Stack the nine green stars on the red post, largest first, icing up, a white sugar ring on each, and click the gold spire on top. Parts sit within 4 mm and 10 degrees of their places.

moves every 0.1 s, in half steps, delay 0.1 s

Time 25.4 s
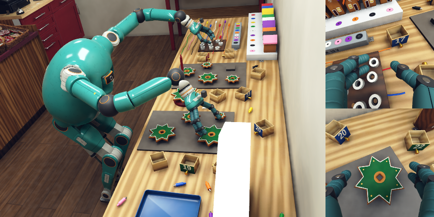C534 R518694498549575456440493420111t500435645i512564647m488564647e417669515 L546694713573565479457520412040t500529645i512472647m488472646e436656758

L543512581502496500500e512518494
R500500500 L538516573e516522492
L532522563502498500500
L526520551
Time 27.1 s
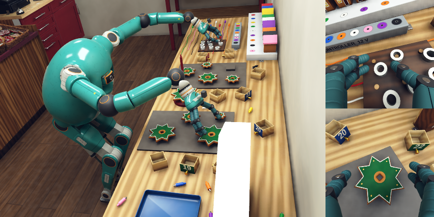C534 R518694498549575456440493420111t500435645i512564647m488564647e417669515 L559706740575564481459522411040t500529645i512472647m488472646e441664756

L500512500
hold
L500504500
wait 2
Lt500496500i500505500m500504500
hold
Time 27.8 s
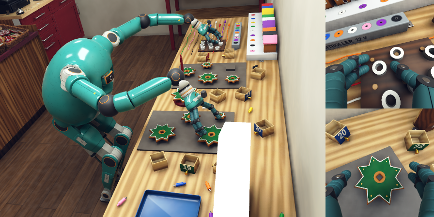C534 R518694498549575456440493420111t500435645i512564647m488564647e417669515 L559707740575564481459522411039t500528645i512472647m488472646e442665756

Li500505500m500504500
Lt500496500i500505500m500504500
Li500505500m500504500
Lt500496500m500504500
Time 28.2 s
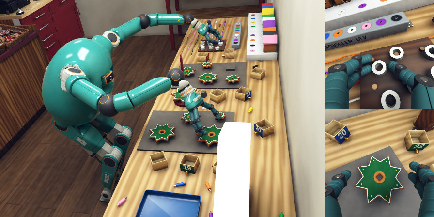C534 R518694498549575456440493420111t500435645i512564647m488564647e417669515 L559708739575564481459522411029t500524645i512479647m488477646e442665756

Lt500499500i500501500m500501500
Lt500493498i500505498m500505498
Lt500487496i500511497m500510497
Lt500482493i500514495m500514496
